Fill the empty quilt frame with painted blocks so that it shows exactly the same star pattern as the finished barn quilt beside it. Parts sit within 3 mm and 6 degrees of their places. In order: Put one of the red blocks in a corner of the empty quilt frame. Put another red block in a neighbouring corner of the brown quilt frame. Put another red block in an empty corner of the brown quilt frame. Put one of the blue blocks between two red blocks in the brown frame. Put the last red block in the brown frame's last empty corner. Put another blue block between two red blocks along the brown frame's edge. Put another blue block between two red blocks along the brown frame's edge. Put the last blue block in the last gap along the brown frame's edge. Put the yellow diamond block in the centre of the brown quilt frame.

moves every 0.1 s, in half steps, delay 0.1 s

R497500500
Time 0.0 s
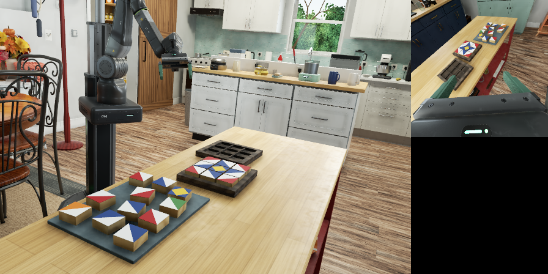C516 R471532589517558420401510487110e403428655

B502498500
B509494500
B518488500
B527481500
R495502496 B534476500
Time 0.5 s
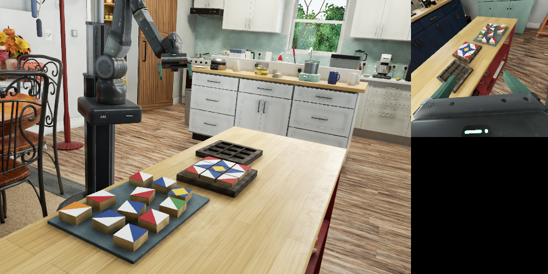C516 R470532581517558420401510487110e402428647

B541471500
B547467500
B552464500
B555462499
B556461499
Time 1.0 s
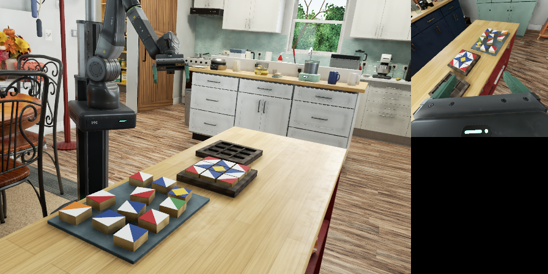C516 R469532546516558420401510487110e401428616

B556461500
B554462500
B551464500
B547467500
B542470500
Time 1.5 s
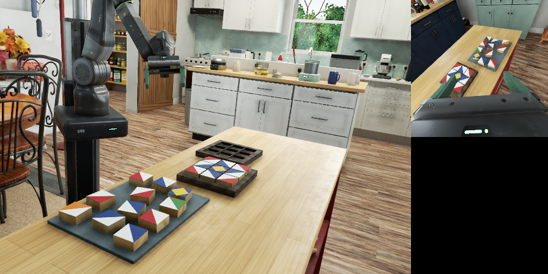C516 R467532515517558420401511487110e400428582

B534475499
B526480499
B518487500
B511493500
hold
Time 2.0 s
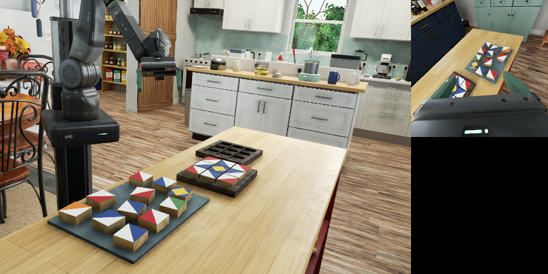C516 R466532499516558420401510487110e402429565

hold
hold
hold
hold
hold
hold
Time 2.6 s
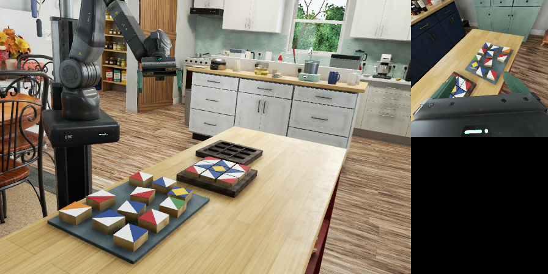C516 R467532499516558420401510487110e402429565

R494510488500504500460
R488524470502508501460
R479544446503514502460
R471562427505520504500
R465574412506526505460
R463578405506528505475
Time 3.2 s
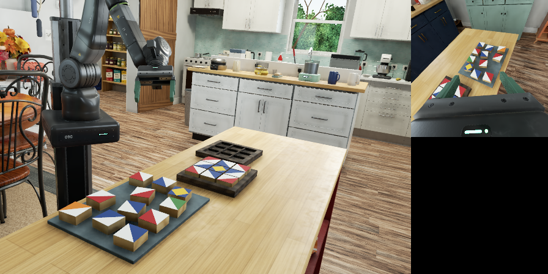C516 R461545483503561420400508503070e415435553

R461578401505528504500
R460576399506528502500
R458574401508530503500
R458572401508530503500
R461568401506530502500
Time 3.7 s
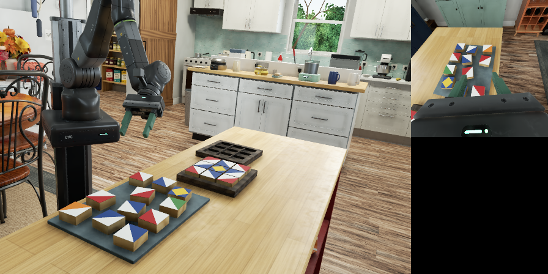C516 R451566456480565427404503529058e428449529

R461564398507530501500
R461558403507528501500
R465548412504524501500
R474532433504518501500
R483516456503512500500
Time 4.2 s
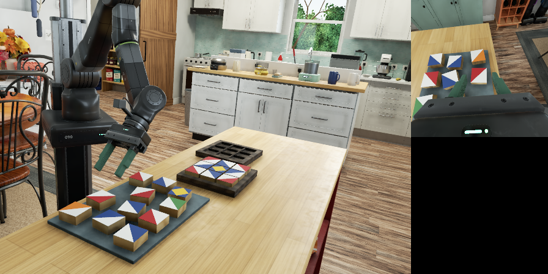C516 R442580434464569437413500550058e432465510

R492504481501506498500
R497498495500502500500
hold
hold
hold
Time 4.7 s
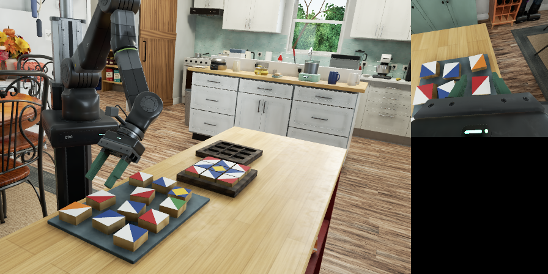C516 R440581429462570439416500553058e432467508

hold
hold
R499498504
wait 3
R499510502500502500500
R499524504
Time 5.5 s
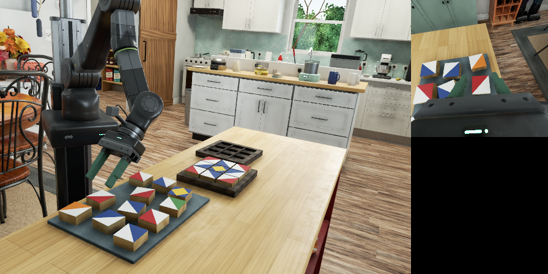C516 R440582430461570440416500554058e433467508

R499536504
R499538504
R499532502
R500520500
R499512502
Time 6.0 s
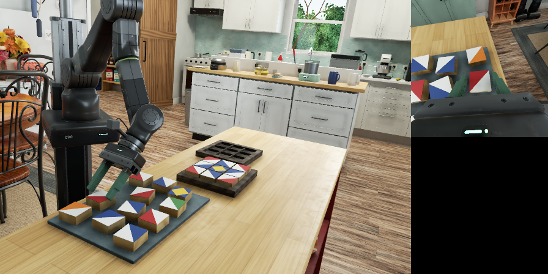C516 R441591430461570440416500554058e435473505

hold
R499500502
R499498502500500500480
hold
hold
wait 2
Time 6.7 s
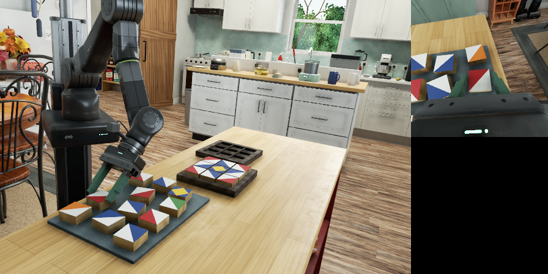C516 R441591430461570440416500554049e435474505

hold
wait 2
R497482500
R502464504
R517446521498492499500
R536440541500484500500
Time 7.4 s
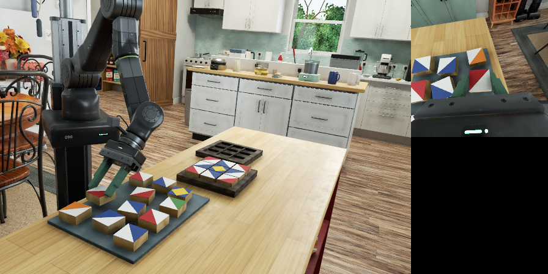C516 R443583433464569438414500551049e434469508

R559450567500476500500
R576468585500468500500
R584482594500464500500
R584488597500464500500
R587490596500464500500
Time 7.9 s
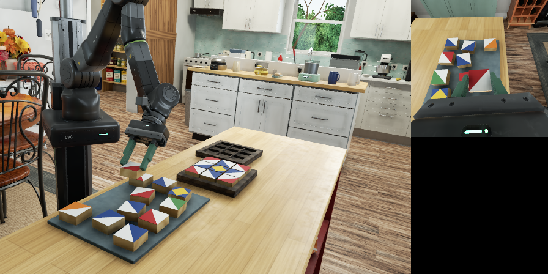C516 R464576456483569430403500523049e438459525

R587494596501462498500
R587494596501462498500
R586496598500462500500
R589498598500462500500
R589498598501462498500
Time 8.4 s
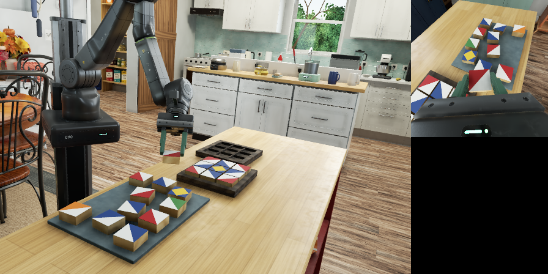C516 R485576479505569428400500492049e443455540

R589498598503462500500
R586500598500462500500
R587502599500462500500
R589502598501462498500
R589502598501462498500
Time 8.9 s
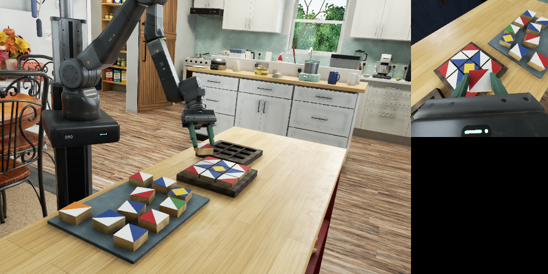C516 R512576508532569435410500456049e449456553

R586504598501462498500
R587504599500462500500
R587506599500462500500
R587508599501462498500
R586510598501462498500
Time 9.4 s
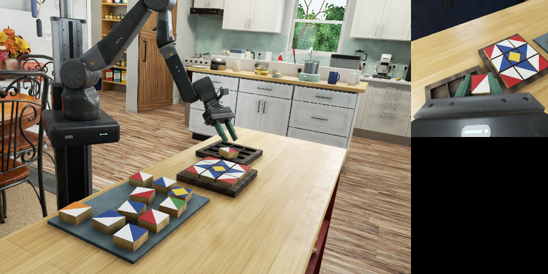C516 R533578532550569448428500430038e456460563

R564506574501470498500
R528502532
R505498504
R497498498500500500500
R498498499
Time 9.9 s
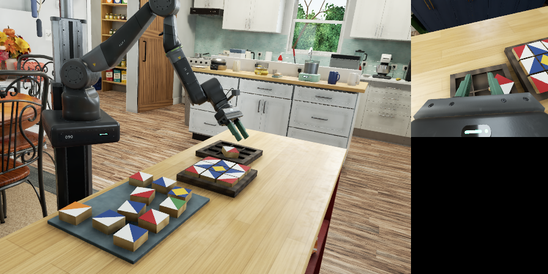C516 R541579542556570455438500422038e458463566

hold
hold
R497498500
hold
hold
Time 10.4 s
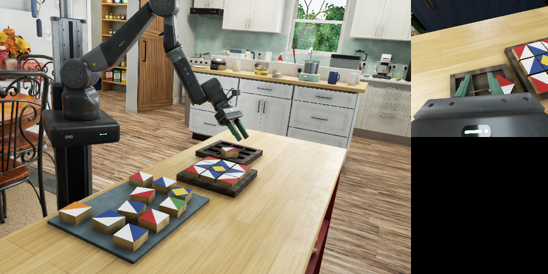C516 R542579542556570455438500422038e458463566

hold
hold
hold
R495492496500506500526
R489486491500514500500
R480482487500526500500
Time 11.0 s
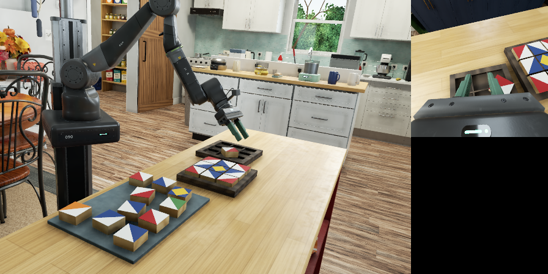C516 R541578541555570454436500424038e458462568

R472484481498538499500
R467488477498548499500
R463494473500552500500
R463500476500552500500
R466504478500546500500
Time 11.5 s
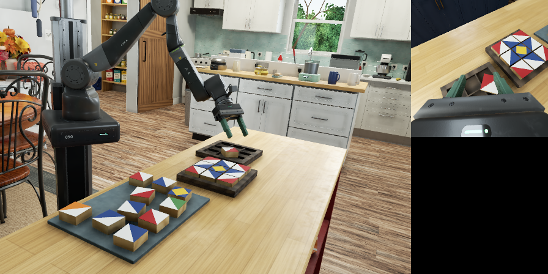C516 R533576534531569435410501457064e459463575

R475506483499534502500
R483506489499522502500
hold
R496500499
hold
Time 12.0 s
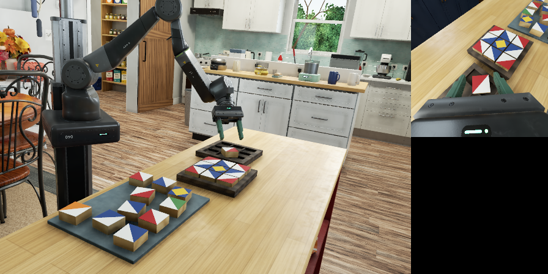C516 R529577532519569430404500474064e461466577

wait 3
R498498499
R497498498
R497498498
hold
hold
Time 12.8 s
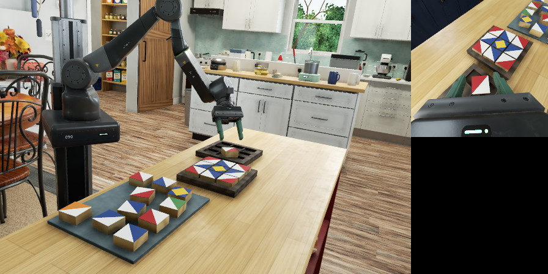C516 R529577532519569430404500474064e461466576

R497510500
R497524500
R497538500
R497542500
R497534500
R498522499
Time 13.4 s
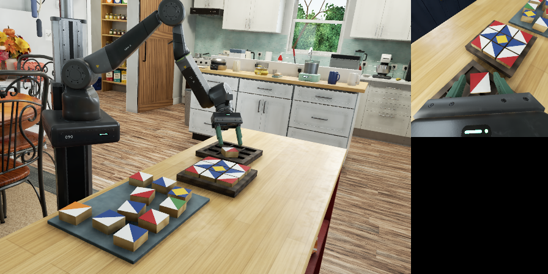C516 R529585532519569430404499474064e465472576

R498510499
R499504502
R499500502
R497498500500500497474
R497498500
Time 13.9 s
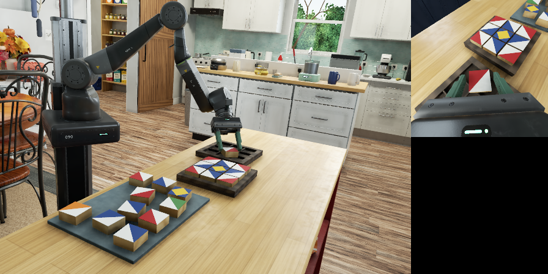C516 R529588532519569430404500474064e466473576

hold
hold
hold
hold
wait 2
R497482500
